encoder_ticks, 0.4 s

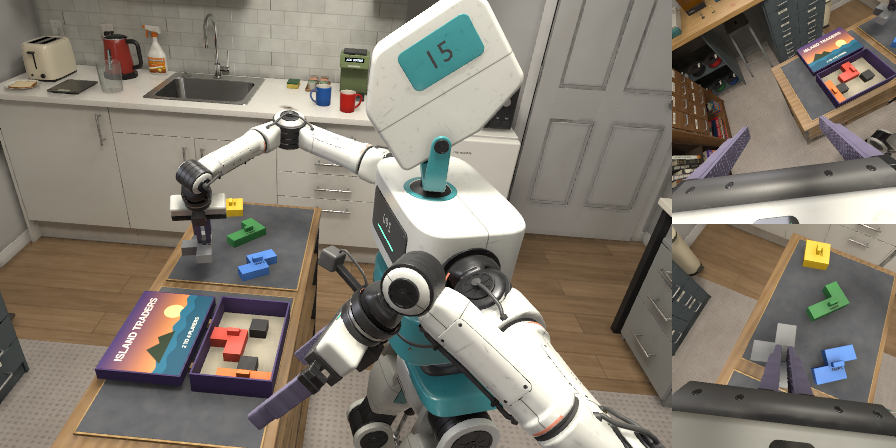R joints 102 43 -107 86 -100 100 132, 521 -368 121, 0 -44 -90, -100 2 0, 11. L joints 58 93 -19 131 -74 83 8, 386 313 301, 54 -24 -81, -55 -83 -13, 128. Torso joints 378. Base. Camera 441 796 854, -20 -83 -51, -98 20 5
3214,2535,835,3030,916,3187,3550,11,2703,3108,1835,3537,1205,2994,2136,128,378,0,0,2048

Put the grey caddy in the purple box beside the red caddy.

3235,2540,848,3126,893,3164,3443,0,2703,3108,1835,3537,1205,2994,2136,128,378,0,0,2048
